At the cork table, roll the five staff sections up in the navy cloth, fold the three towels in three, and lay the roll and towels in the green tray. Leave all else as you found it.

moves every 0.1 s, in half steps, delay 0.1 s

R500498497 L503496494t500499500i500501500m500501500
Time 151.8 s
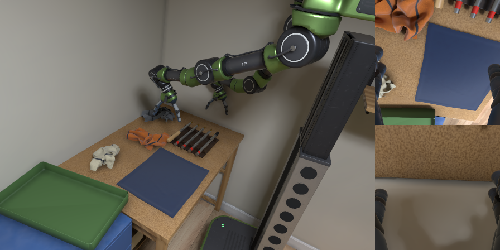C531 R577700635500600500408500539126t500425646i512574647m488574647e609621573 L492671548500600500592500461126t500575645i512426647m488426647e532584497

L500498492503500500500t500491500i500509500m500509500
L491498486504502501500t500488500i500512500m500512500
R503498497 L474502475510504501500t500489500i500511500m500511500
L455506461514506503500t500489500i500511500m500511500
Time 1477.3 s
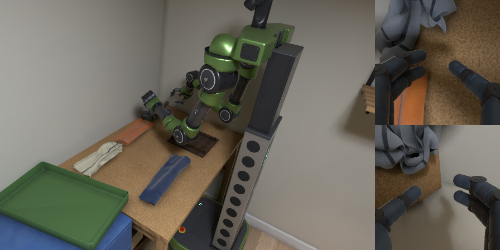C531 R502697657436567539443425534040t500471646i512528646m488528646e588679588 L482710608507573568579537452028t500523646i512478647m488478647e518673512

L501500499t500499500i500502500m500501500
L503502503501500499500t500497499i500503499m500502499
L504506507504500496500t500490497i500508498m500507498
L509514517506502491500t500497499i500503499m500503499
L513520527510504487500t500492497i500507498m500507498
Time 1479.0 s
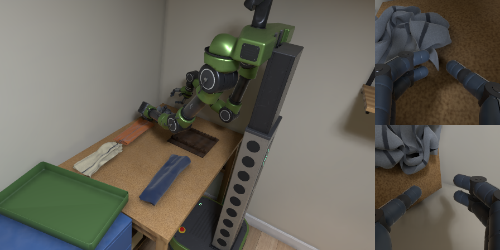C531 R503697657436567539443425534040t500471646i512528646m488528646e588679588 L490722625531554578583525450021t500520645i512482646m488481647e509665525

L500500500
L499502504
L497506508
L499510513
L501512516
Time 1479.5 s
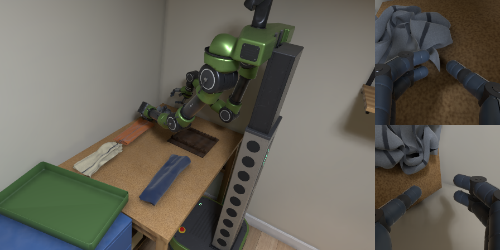C531 R503697657436567539443425534040t500471646i512528646m488528646e588679588 L489723627531554578583525450021t500520645i512482646m488481647e508665526

L507514518
L509512520
L509510517
L507506513
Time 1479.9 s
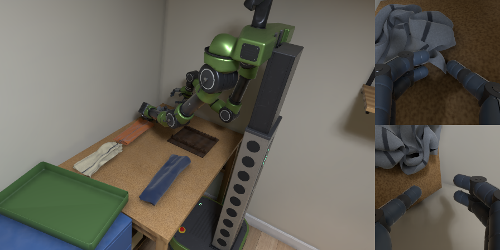C531 R502697657436567539443425534040t500471646i512528646m488528646e588679588 L490726630532554578583525450022t500520645i512482646m488481647e507662529

L506502508
hold
hold
hold
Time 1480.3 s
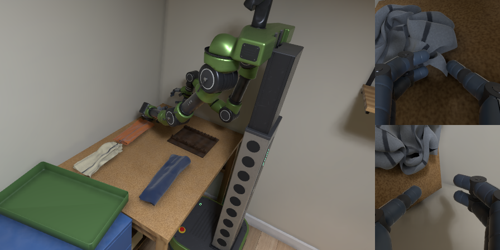C531 R503697657436567539443425534040t500471646i512528646m488528646e588679588 L491727632531554578583525450022t500520645i512482646m488481647e506660532

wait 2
Lt500495500i500505500m500505500
hold
Lt500495500i500505500m500505500
Lt500495500i500505500m500505500
Lt500495500i500505500m500505500
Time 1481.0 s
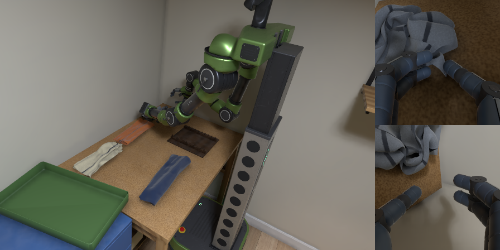C531 R503697657436567539443425534040t500471646i512528646m488528646e588679588 L491727632531554578583525450012t500515645i512486647m488486647e506660532

Lt500495500i500505500m500505500
Lt500495500i500505500m500506500
Lt500495500i500505500m500506500
Lt500495500i500506500m500506500
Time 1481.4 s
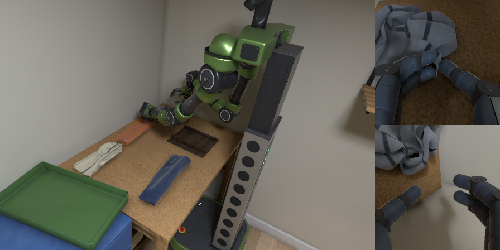C531 R503697657436567539443425534040t500471646i512528646m488528646e588679588 L491727632531554578583525450000t500509646i512492647m488492647e506660532

Lt500495500i500506500m500506500
Lt500494499i500506499m500506499
Lt500493497i500505498m500507497
Lt500484492i500511494m500514493
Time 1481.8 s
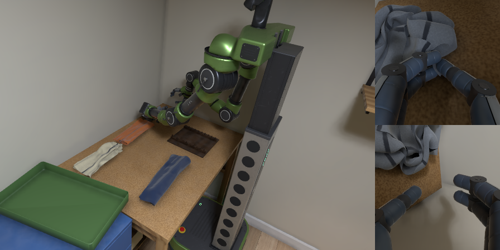C531 R503697657436567539443425534040t500471646i512528646m488528646e588679588 L491727632531554578583525450000t500506647i512496647m488495648e506660532

Lt500477486i500517490m500520489
Lt500476485i500518490m500521488
Lt500478486m500520489
Lt500479487
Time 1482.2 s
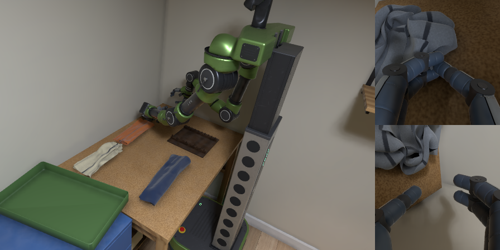C531 R502697657436567539443425534040t500471646i512528646m488528646e588679588 L491727632531554578583525450000t500503644i512499645m488497647e506660532

hold
hold
Lm500519490
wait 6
L500494494499500501500
L501488490499498504500
L501478482496498507500
L504468473496498510500
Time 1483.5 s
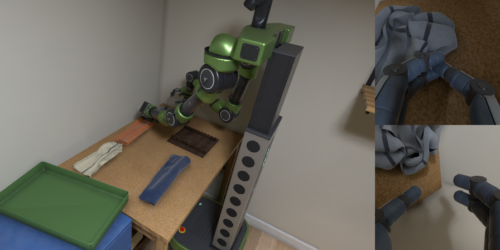C531 R502697657436567539443425534040t500471646i512528646m488528646e588679588 L491725631530556578583526450000t500502644i512500645m488497647e508663529

L504460470496496513500
L504460467494496514500
L503466475
L501476482497498508500
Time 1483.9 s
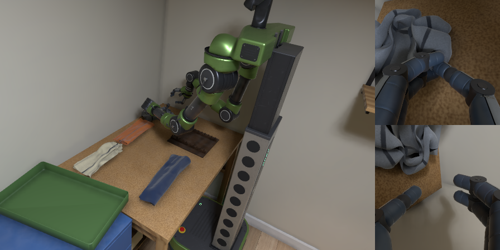C531 R503697657436567539443425534040t500471646i512528646m488528646e588679588 L491720626524560576582530451000t500502644i512500645m488497647e512667523

L501488490
hold
hold
hold
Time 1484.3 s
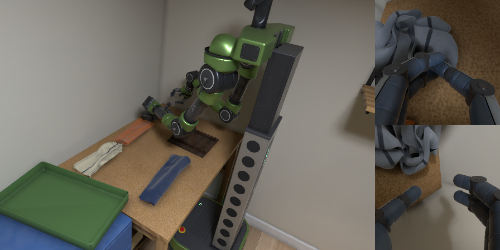C531 R502697657436567539443425534040t500471646i512528646m488528646e588679588 L491718625522561576581531451000t500502644i512500645m488497647e514669521

hold
L501496493
L500494489499500501500
L500490477497498506500
L498488467494496509500
L498484456493496513500
